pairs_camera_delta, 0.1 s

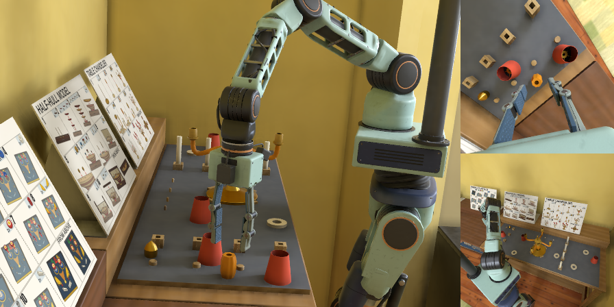R 1 173 1357, -7 96 26, 87 18 -45, 56. Base. Camera 1418, 6 -96 -26

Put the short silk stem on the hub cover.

position x=+0 y=+3 z=+1 | base forward=+0 left=+0 turn_left=+0.0
